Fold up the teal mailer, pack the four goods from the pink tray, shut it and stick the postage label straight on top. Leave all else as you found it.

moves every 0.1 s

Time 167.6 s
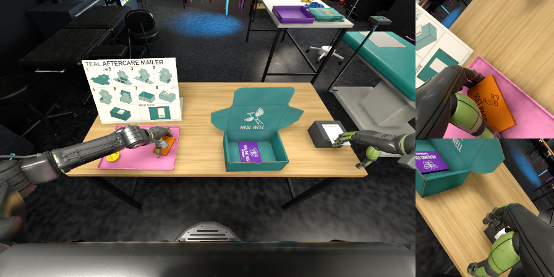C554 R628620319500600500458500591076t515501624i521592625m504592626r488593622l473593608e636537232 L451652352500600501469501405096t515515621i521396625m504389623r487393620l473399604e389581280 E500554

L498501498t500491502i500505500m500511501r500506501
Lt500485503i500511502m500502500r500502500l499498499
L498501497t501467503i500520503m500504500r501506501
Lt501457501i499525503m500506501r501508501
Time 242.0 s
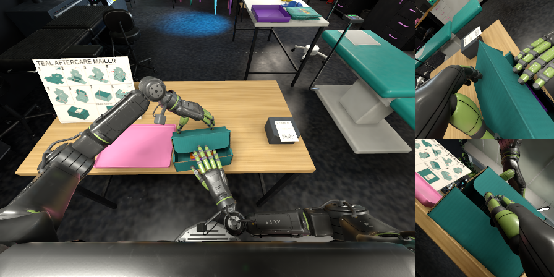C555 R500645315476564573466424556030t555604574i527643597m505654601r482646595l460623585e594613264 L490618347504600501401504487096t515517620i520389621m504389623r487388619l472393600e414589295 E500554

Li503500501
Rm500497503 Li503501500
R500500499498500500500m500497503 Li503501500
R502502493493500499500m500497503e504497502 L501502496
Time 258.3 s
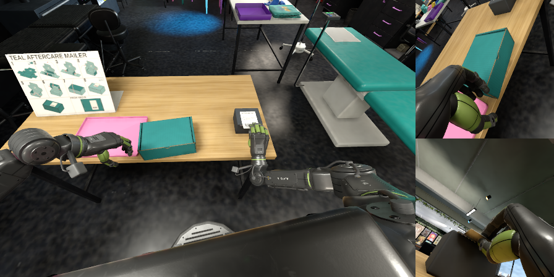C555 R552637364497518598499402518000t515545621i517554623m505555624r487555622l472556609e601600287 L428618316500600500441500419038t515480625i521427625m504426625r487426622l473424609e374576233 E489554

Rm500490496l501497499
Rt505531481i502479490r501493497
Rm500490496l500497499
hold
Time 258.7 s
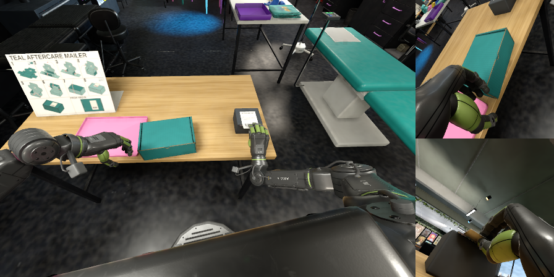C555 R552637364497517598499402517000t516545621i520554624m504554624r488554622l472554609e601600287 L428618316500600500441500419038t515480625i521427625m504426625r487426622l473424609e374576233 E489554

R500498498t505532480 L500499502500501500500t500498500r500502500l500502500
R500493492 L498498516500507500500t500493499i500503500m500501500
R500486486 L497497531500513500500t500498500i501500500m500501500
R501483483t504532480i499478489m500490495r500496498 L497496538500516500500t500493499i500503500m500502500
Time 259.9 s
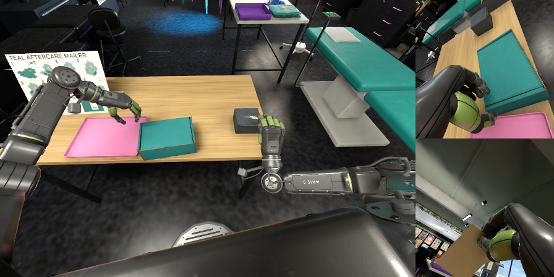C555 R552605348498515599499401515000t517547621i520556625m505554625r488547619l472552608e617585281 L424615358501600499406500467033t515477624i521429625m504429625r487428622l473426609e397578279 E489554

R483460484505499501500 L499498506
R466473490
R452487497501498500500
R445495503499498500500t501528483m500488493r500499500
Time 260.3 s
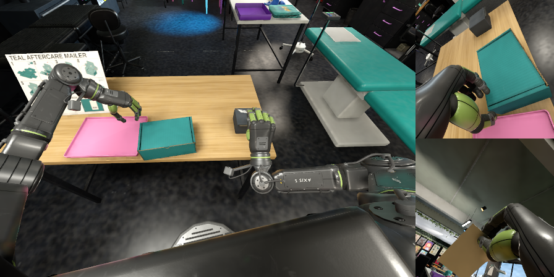C555 R536595345496512599500401512000t517547621i520556625m505554625r488547619l472552608e612588286 L423615359500600500405500468033t515477624i521429625m504429625r487428622l473426609e398576281 E489554

R445498504498498500500e461526522
R446499503498497499500e459522521
R446498502499497499500e457520519
R446498502498498500500e454519516
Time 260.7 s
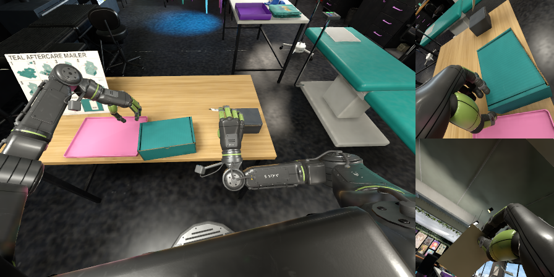C555 R512595347493515599498401515000t517547621i520556625m506554625r488546619l472552608e595598294 L423615358500600500405500468033t515477624i521429625m504429625r487428622l473426609e398576281 E489554

R446497502498498500500e453516514
R447497503498497500500e453513512 L500499499
R447497503498497500500e452510510
R447498503498497500500t501527484r500499500e451507508
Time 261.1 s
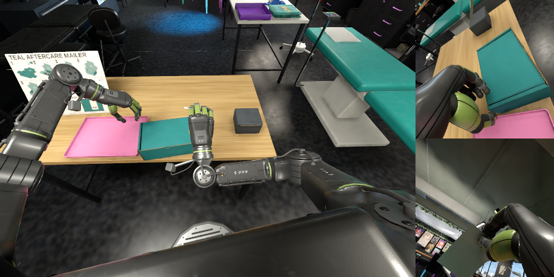C555 R489594349489518598498402518000t517547621i520556625m506554625r488546619l472552608e574605300 L423616359500600500405500468033t515477624i521429625m504429625r487428622l473426609e399576281 E489554

R447498502e450504506
R447498502498498500500e450502504
R448499502498497500500e452500501
R457509501498497500500t500527484r500501501e460501496
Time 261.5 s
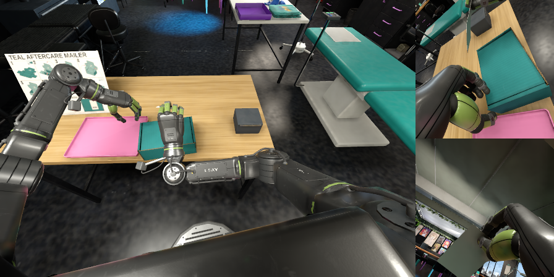C555 R465595350486520597497402520000t517547621i520556625m506554624r488546619l472552608e552606301 L423616359500600500405500468033t515477624i521429625m504429625r487428622l473426609e399576281 E489554

R468521500e468503492
R484532498e481506489
R496534496e491508489
R502523497i498473485r500501500
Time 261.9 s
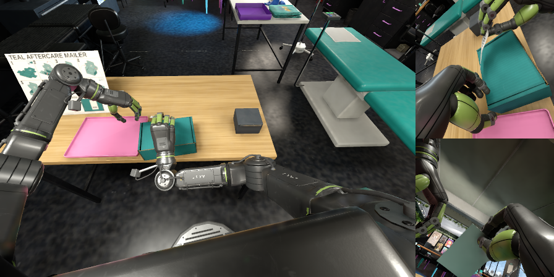C555 R459608349486520597497402520000t517547621i520556625m506554624r488547620l472552608e543608297 L424616359500600500405500468033t515477624i521429625m504429625r487428622l473426609e399576281 E489554

hold
R501500499
Ri497475486m499487493r500498499
R501500500500499499500
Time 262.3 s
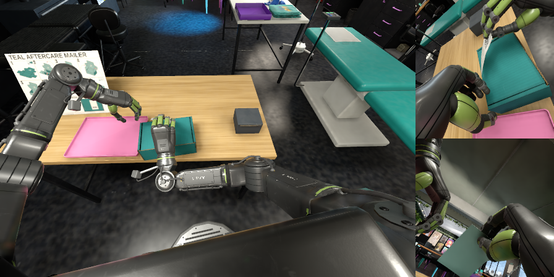C555 R459609349485521597497402520000t517547621i522555625m504554625r488546620l472552608e542609296 L424615359500600500405500468033t515477624i521429625m504429625r487428622l473426609e399576281 E489554

R502507507501496493500
R503513513502494488500t500527484m502489493r500501500
R503509510501496491500
R502502503
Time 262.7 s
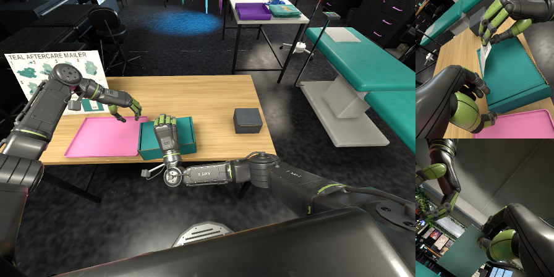C555 R459613353482521596484403518000t517547621i522555625m504554624r488547620l472552608e546607299 L423615359500600500405500468033t515477624i521429625m504429625r487428622l473426609e399576281 E489554

R500499499i497474486m501488493r500498499
hold
R501500498500500500500t499526485
R502506497r500501501
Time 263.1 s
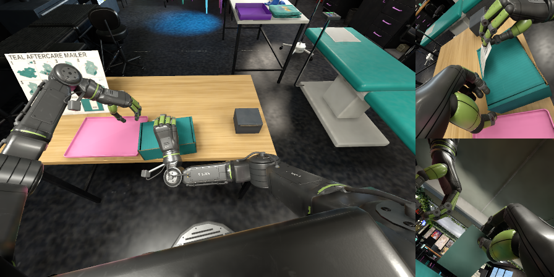C555 R459613353482521596484403519000t517547621i521555625m502554624r488545619l472552608e547607299 L423615359500600500405500468033t515477624i521429625m504429625r487428622l473426609e399576281 E489554

R503513494
R502514491
R502512490
R502510490
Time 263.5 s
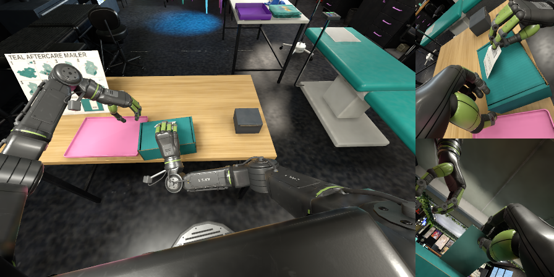C555 R460619350482521596484403519000t517547621i521555625m502554624r488546620l472552608e546609296 L424615359500600500405500468033t515477624i521429625m504429625r487428622l473426609e399576281 E489554

R503511490
R503510492
R502510493
hold
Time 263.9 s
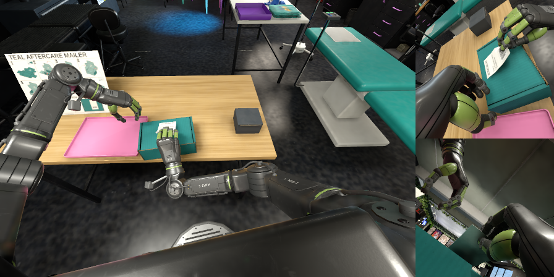C555 R460624347482521596484403519000t517547621i521555625m502554624r488546620l472552608e545611293 L423615359500600500405500468033t515477624i521429625m504429625r487428622l473426609e399576281 E489554

R501501498t498526485i497473485r500501500
hold
hold
R503499500500499500500r500498499 L520500503501501499500
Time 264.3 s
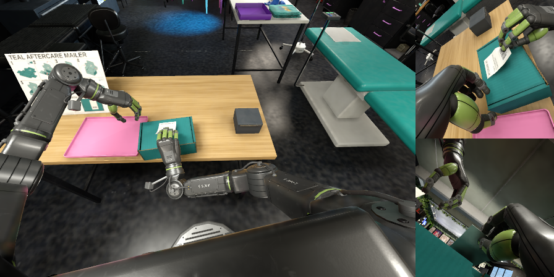C555 R460624347482521596484403519000t517547621i522555625m502554624r488547620l472552608e545612293 L424615359500600500405500468033t515477624i521429625m504429625r487428622l473426609e399576281 E489554

R504499500500498500500 L540501508501502499500
R505499500500497500500 L549501511500503499500
R504498500500497500500t498525485m503488493r500501501 L547500511500503499500
R502498499501498500500 L546501510501503499500
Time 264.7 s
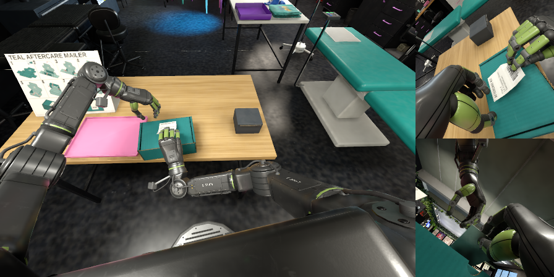C555 R461624347478521595483403518000t517547621i522555625m503554624r488546620l472552608e548611294 L444617364502600500404502472033t515477624i521429625m504429625r487428622l473426609e407578287 E489554

L543504509501502499500
L529513506501501499500
R501499499t497525486i497474485r500502500 L515519502
L505514500
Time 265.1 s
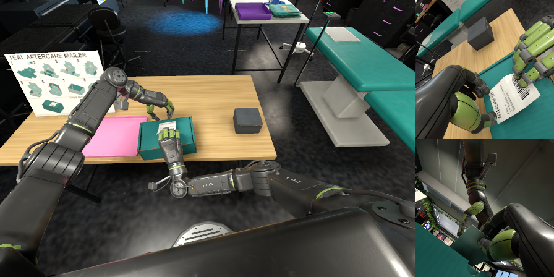C555 R461624347478521595483403517000t517546621i522555625m504554624r488547620l472552608e548611294 L455623366503600501404503474033t515477624i521429625m504429625r487428622l473426609e415580290 E489554

Rr500499500 L502504499
hold
Rr501497499
Rr500501500 L501500499
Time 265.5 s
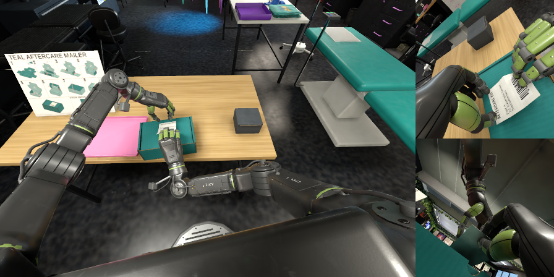C555 R461624347478521595483403517000t517546621i521555625m504554624r488546620l472552608e548611294 L455623366503600501404503473033t515477624i521429625m504429625r487428622l473426609e415581290 E489554

R500499499500501500500 L502505499
R499499499500502500500i497473485r500501500 L503510500e504500502
Rr500498499 L502512499e503500502
L501511499
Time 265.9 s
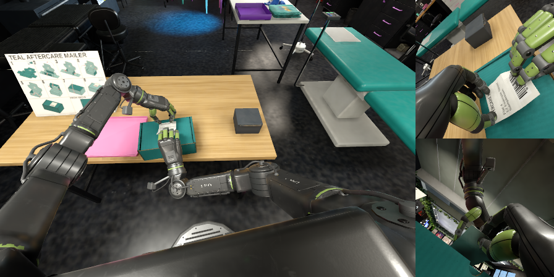C555 R461624347480521596483403518000t517546621i522555625m504554624r488546619l472552608e547611294 L455628366503600501404503473033t515477624i521429625m504429625r487428622l473426609e416582290 E489554

L501512499
Rr500501501 L502510499
L502505499
hold
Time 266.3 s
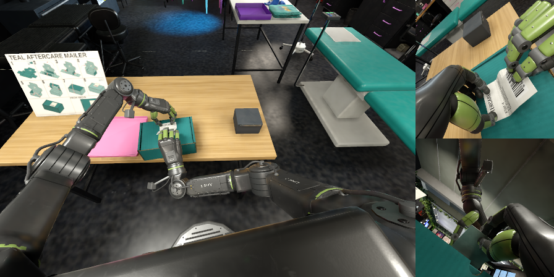C555 R461625347480521596483403518000t517546621i522554625m504554624r488546620l472552608e547611294 L455631367503600501404504473034t515478624i521429625m504429625r487428622l473426609e417583290 E489554

hold
R501497499t498514494i498486494m500493497
R501496499t500501500i500499500m500499500
R501496499t500498500i501502500m500502500r500502500l500502500 Lt499499500
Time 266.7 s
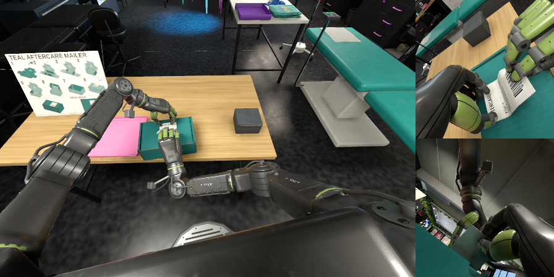C555 R461624347480521596483403518000t517544622i521556626m504554625r488547620l473552608e547611294 L455631367503600501404503473034t516478624i521429625m504429625r487428622l473426609e417583290 E489554

R501496497t500496500i501504500m500504500r500505500l500505500
R503495490t499492500i500507499m500508499r500514501l499509500e503500501
R505495481t499491501i499506500m500507500r500512501e505501499
R506492474t498492501r500510501l500507501e507504496
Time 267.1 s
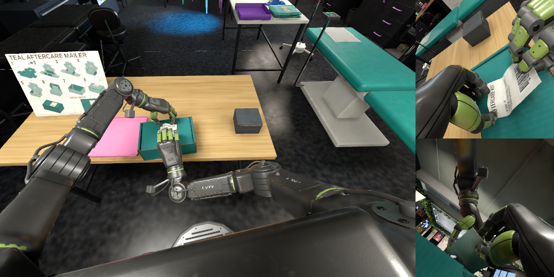C555 R461622341480521596483403518014t516533623i521562625m504562624r488560621l472561608e548612294 L455631367503600501404503473033t515477624i521429625m504429625r487428622l473426609e417583290 E489554

R509490471499500500500t498488501i500506501m500506501r500509501l500509501e511505495 L501502499
R521489475497498501500t499478500i500514501m500515501r500513500l500515501e526502500
R535488483496495501500t499478499i500513500r500511500l500513500
R547489496494492501500t500483499r500510500l501509500
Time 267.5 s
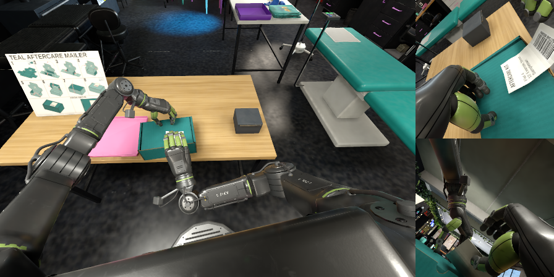C555 R472618332475526593483404522050t514511624i521576626m504576626r488573621l472577610e560612294 L455631367503600501404503473033t515477624i521429625m504429625r487428622l473426609e417583291 E489554

R553491505492490502500 Lt499500501
R555492509492490502500t500498500e567472508
R554493509492490502500t500502500e565465505
R554493510492490501500t500504500e564460499 Lt499499500
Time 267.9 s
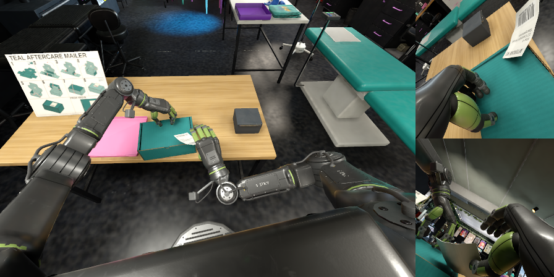C555 R495615336460537584481407532055t514508623i521577625m504577626r488578622l473579610e588601297 L455631367503600501404503473034t515478625i521429625m504429625r487428622l473426609e417583290 E489554

R550493509493491501500t500505500e558460493
R531495505496494501500t500506501e534474494
Rt500506501
R499499499500500500500t501505501 Lt499498499
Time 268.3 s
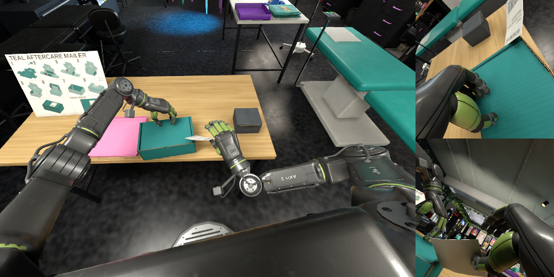C555 R505614338454541579480409535048t515514624i521577625m504577626r488578622l473579610e604589295 L455631367503600501404503473035t515479625i521429625m504429625r487428622l473426609e417583291 E489554

Rt501504500
Lt499498499
Rt500502500
Lt499498500
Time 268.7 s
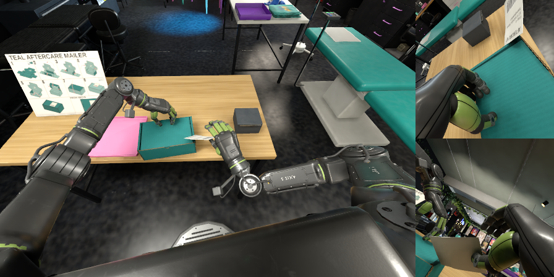C555 R505614337454541579480409535045t515518624i521577625m504577626r488578622l473579610e604590294 L455631367503600501404503473034t515478624i521429625m504429625r487428622l473426609e417583290 E489554

hold
Ri500499500m500498500r500499500l500501500
R500501499t500504500i500498500r500494500l500494500 L499495498t499497500
R501502499t501513498i500493499m500496499 L499484498
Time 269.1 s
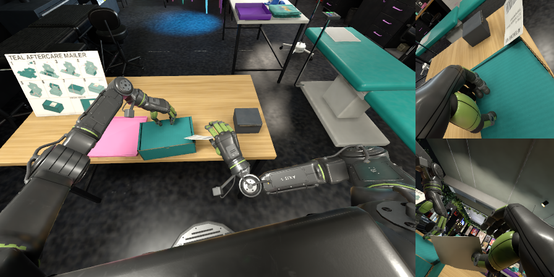C555 R505614337454541579480409535040t515520624i521575625m504575625r488574622l473576610e604590294 L455630366503600501404503473032t514476624i521429625m504429625r487428622l473426609e417583290 E489554

R501503498t502524494i500488498m500494498 L493477497t500499500
R501503497t503534487i499482496m500491497 L484478494500499500500t501501500
R500503497t502522491i499488497m500494498 L476484492499498500500t501502500
R500503497t502515493i500491497m500495499 L472488491499498500500
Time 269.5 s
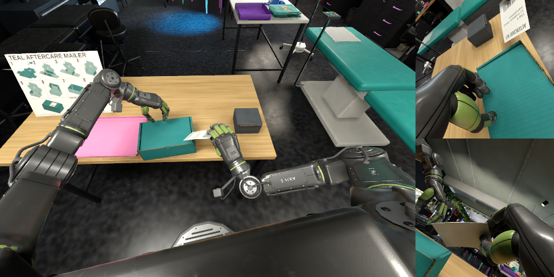C555 R506616337454541579480409535000t518550615i520560622m504567623r488572622l473574610e604590294 L447622364503600501404503472033t515477624i521429625m504429625r487428622l473426609e411580288 E489554

R500503497t500502500i500496499m500499500 L470490491500498501500t500501500
R500503497t501509497i500487496m501491499r500491500l500491500 L470491490500498501500
R501503497t501510496i499486496m501491499r500490500l500490500 L470491490500497501500
R501503498t501513494i499484494m500491498r500491500l500491499 L470491491499497501500
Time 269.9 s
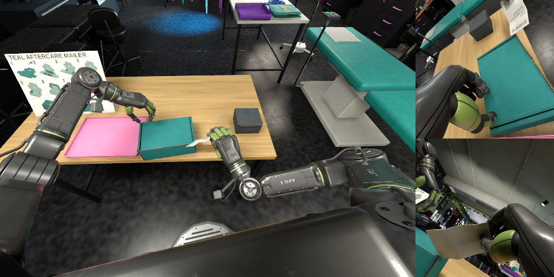C555 R506618336454541579480409535000t518551616i520559623m505561623r488563622l473565610e604591293 L434618361501600501405501468033t515477624i521429625m504429625r487428622l473426609e404580283 E489554

R501503498t502515492i499483493m500492498r500495500l500495499 L471490491499498501500
R501503498t502517491i500482493m500492498r500496500l500496500 L470490491500498501500
R501502498t503518490i500480492m500491498r500497500 L478493493
Rt503520488i500479491m500491497r500497500l500497500 L490497496
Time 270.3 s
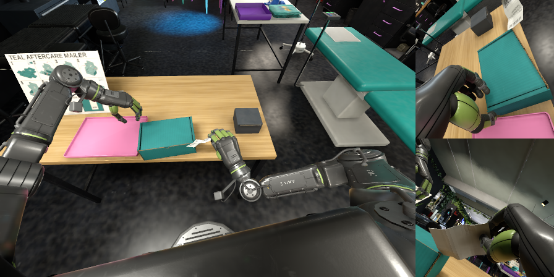C555 R507619335454541579480409535000t517552617i519559624m504560624r488559622l473561609e604592293 L424615358500600500406500466033t515477624i521429625m504429625r487428622l473426609e398578280 E489554

Rt503522487i501477490m501490496r500497500l500497500
L501499499
Rt504522486i502476489m501490496r500498500l500498500
Rt504523485i502475488m500489495r500498500l500498500
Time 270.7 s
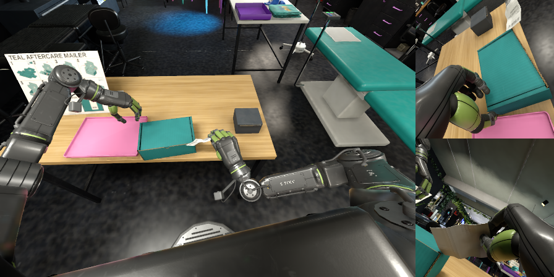C555 R507619335454541579480409535000t517552618i518559625m505559625r488556622l473557609e604592293 L424615358500600500406500466033t515477624i521429625m504429625r487428622l473426609e398578280 E489554

hold
hold
hold
R500499498
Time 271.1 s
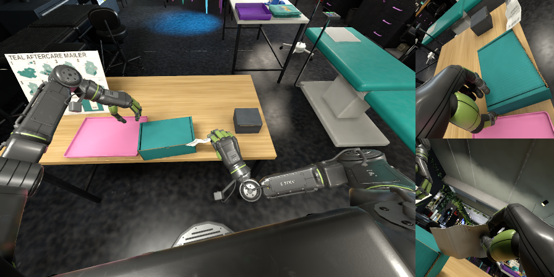C555 R507619335454541579480409535000t517552618i521559625m504559625r488554622l473556609e604592293 L424615358500600500406500466033t515477624i521429625m504429625r487428622l473426609e398578280 E489554

hold
hold
R501498499
R505491499
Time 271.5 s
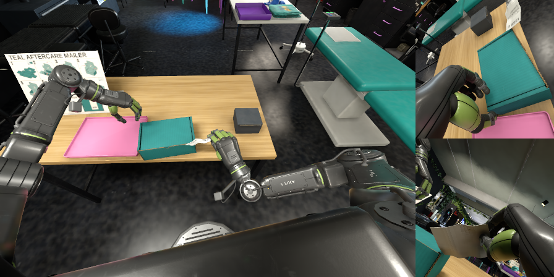C555 R507618335454541579480409535000t517552618i521559625m504559625r488554622l473556609e604592293 L424615358500600500406500466033t515477624i521429625m504429625r487428622l473426609e398578280 E489554

R509483499
R508476500
R504472502e508485503
R501468504e506484506
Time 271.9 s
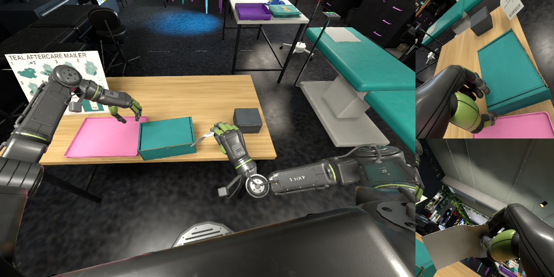C555 R509608336454541579480409535000t517552618i521559625m504559625r488554622l473556609e608587292 L424615358500600500406500466033t515477624i521429625m504429625r487428622l473426609e398578280 E489554

R500470505
R500481503t503522486i499475488m501488495
R500492500
hold
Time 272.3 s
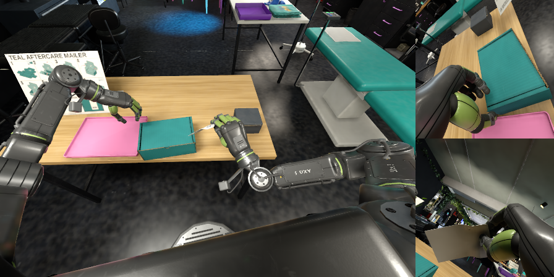C555 R509602337454541579479409535000t517552618i520559625m504558625r488554622l473556609e610583293 L424615358500600500406500466033t515477624i521429625m504429625r487428622l473426609e398578280 E489554

hold
B500501499
B502508495
B504520486
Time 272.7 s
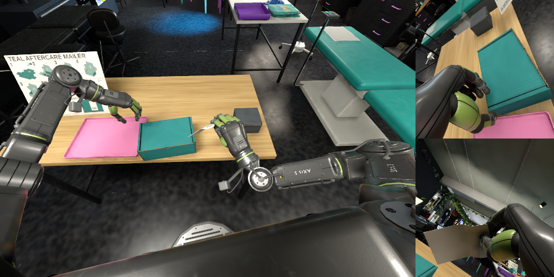C555 R509602337454541579480409535000t517552618i520558625m504558625r488554622l473556609e609583294 L423615358500600500406500466033t515477624i521429625m504429625r487428622l473426609e397578279 E489554

B507534476
B510546469
B512553465
B512553464
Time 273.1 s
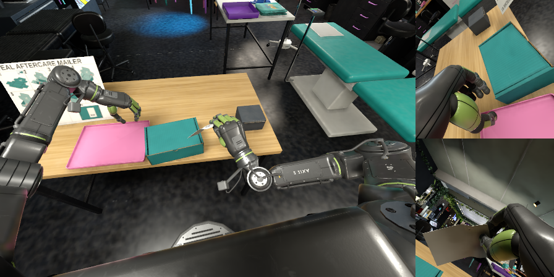C555 R509601337454541579479409535000t517552618i520558625m504558625r488554622l473556609e611583296 L423616358500600500406500466033t515477624i521429625m504429625r487428622l473426609e400578279 E489554

B512549466
B510540472
B506529481
B503514490
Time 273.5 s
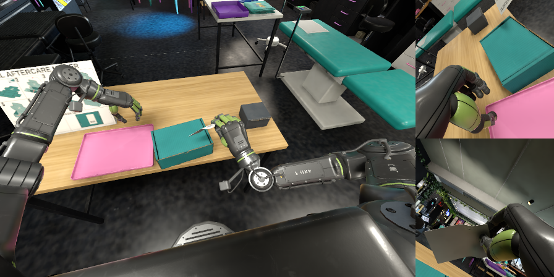C555 R510602337455541579479409535000t517552618i520558625m504558625r488554622l473556609e612582293 L425616358501600500406501466033t515477624i521429625m504429625r487428622l473426609e400578280 E489554

hold
hold
hold
hold
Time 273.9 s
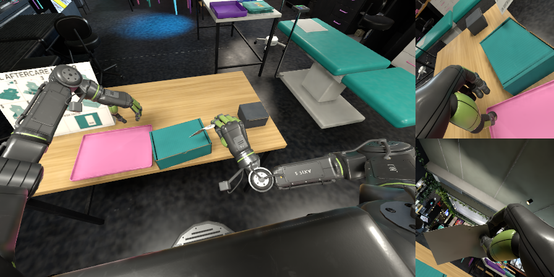C555 R509602337454541579480409535000t517552618i520558625m504558625r488554622l473556609e609583293 L424615358500600500406500466033t515477624i521429625m504429625r487428622l473426609e397578280 E489554

hold
hold
hold
hold
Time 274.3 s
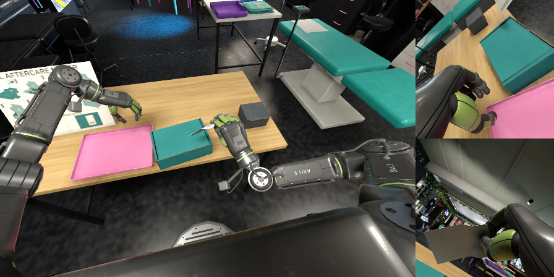C555 R509602337454541579480409535000t517552618i520558625m504558625r488554622l473556609e610583293 L424616358500600500406500466033t515477624i521429625m504429625r487428622l473426609e398578280 E489554

R491502501503505497500 L511498490500497500500
R480505503506510493500t503522487m500488494 L520499481500493500500
R474507503507512491500 L523499476500492500500
R474507503507513491500 L522499476500492499500
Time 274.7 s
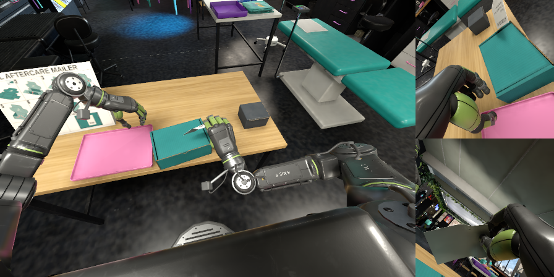C555 R502604339470538588475408531000t517552618i520559625m504558625r488554622l473556609e600591297 L432615351500600500410500457033t515477624i521429625m504429625r487428622l473426609e394582273 E489554

R475507504508513491500e458524510 L523499477500492499500
R476507503507512491500e458520508 L522499479500492500500
R477507504507512492500e458518506 L515498487500495500500
R477507504507512492500
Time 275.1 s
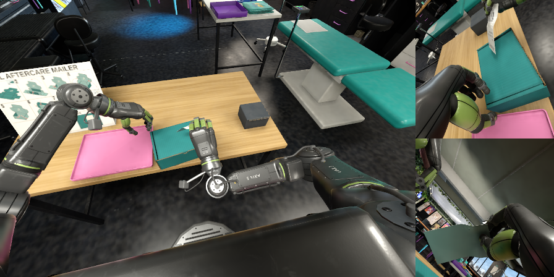C555 R492607342491530595468409526000t517552618i520559625m504558625r488554622l473556609e581601301 L439615344500600501414500449033t515477624i521429625m504429625r487428622l473426609e391585267 E489554

R476507504507512491500
R476507504507512491500 L501499499
R476507504507512492500
R476507504507512492500
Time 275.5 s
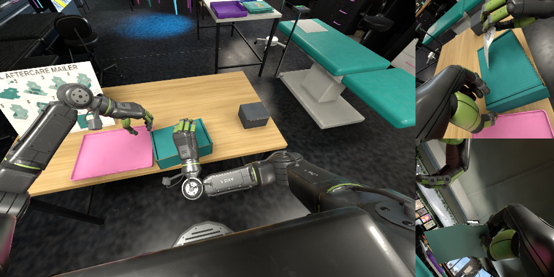C555 R482610344512519597461411522000t517552618i520559625m504558625r488554622l473556609e564607300 L439615344500600500414500449033t515477624i521429625m504429625r487428622l473426609e392585267 E489554

R477507504507512492500
R479506503507511492500
R487503502504506495500e476499498
Re491498502 L501499499
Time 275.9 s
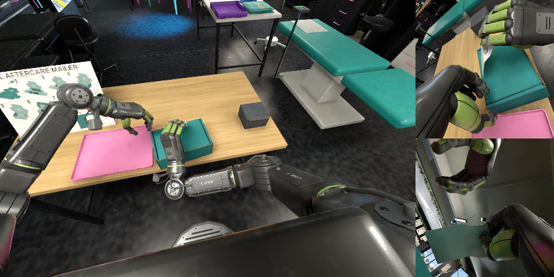C555 R475612346526509596455413520000t517552618i520559625m504558625r488554622l473556609e549609298 L439615344500600500414500449033t515477624i521429625m504429625r487428622l473426609e392585267 E489554

hold
R502499499
hold
R501499499500500500500
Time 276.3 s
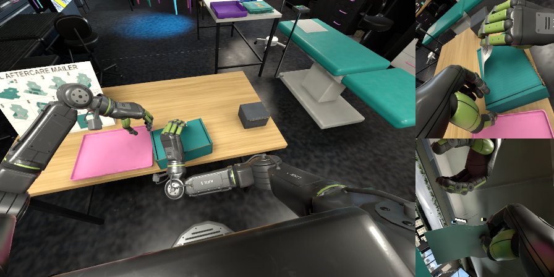C555 R475612346525510596455413521000t517552618i520559625m504558625r488554622l473556609e548608298 L439615344500600500414500449033t515477624i521429625m504429625r487428622l473426609e391585267 E489554

R500503498
R500510498501499498500
R501514496 L511499504500501500500
R503513495499499499500 L529499513500502499500
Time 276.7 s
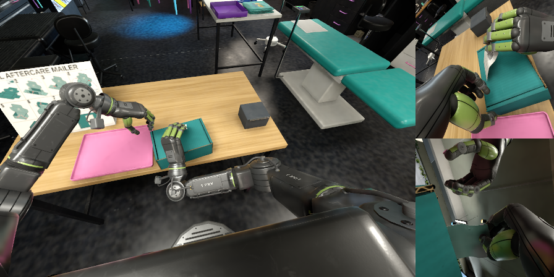C555 R475617345525508597453414519000t517552618i520559625m504558625r488554622l473556609e548609297 L442615346501600500413501450033t515477624i521429625m504429625r487428622l473426609e393585268 E489554

R503511494498499499500 L542499520500503499500
R504510494498500499500 L546498522501504499500
R504510493498500499500 L545500520501504499500
R502509493497500500500 L543502519502504499500
